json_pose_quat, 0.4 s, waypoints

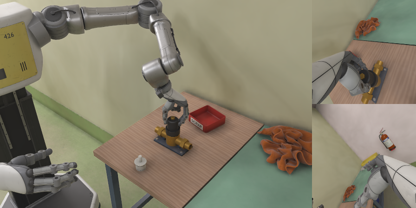R 677 -86 1130, -2 98 -18, 99 4 11, 104, tips 9 -10 133, 25 112 135, 7 113 135, -11 113 131. L 562 424 916, -9 -18 -98, -46 -87 20, 36, tips 14 -23 134, 26 -76 135, 6 -76 135, -11 -43 68. Base. Camera 1276 -284 1665, -63 55 -55, 67 74 -3
{"right": {"position": [0.677, -0.086, 1.130], "rotation": [0.430, -0.507, -0.578, -0.473], "gripper": 0.104, "thumb": [0.009, -0.010, 0.133], "index": [0.025, 0.112, 0.135], "middle": [0.007, 0.113, 0.135], "ring": [-0.011, 0.113, 0.131]}, "left": {"position": [0.562, 0.424, 0.916], "rotation": [0.100, 0.965, -0.239, -0.024], "gripper": 0.036, "thumb": [0.014, -0.023, 0.134], "index": [0.026, -0.076, 0.135], "middle": [0.006, -0.076, 0.135], "ring": [-0.011, -0.043, 0.068]}, "base": [0.000, 0.000, 0.000]}

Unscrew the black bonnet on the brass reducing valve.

{"right": {"position": [0.677, -0.085, 1.130]}, "left": {"rotation": [0.101, 0.974, 0.200, 0.019], "gripper": 0.021, "thumb": [0.017, -0.061, 0.121], "index": [0.024, -0.056, 0.130], "middle": [0.006, -0.058, 0.129], "ring": [-0.011, -0.045, 0.064]}, "base": [0.000, 0.001, 0.000]}
